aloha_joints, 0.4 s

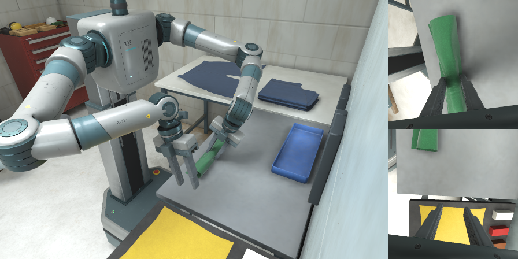R joints 74 58 -80 124 67 -85 -24, 559 -295 127, 27 0 -96, 96 0 27, 49. L joints 78 12 -101 86 -77 83 -18, 492 -15 25, -41 0 -91, 91 0 -41, 34. Torso joints 724. Base. Camera 905 -759 707, -47 69 -55, 84 55 -3
[1.369, 0.209, -1.755, 1.505, -1.352, 1.444, -0.306, 0.27, 1.293, 1.015, -1.400, 2.169, 1.165, -1.484, -0.426, 0.38, 0.724, 0.000, 0.000, 0.000]

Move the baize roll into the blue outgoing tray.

[1.368, 0.209, -1.755, 1.503, -1.351, 1.446, -0.308, 0.17, 1.293, 1.015, -1.400, 2.169, 1.165, -1.483, -0.426, 0.38, 0.724, 0.000, 0.000, 0.000]
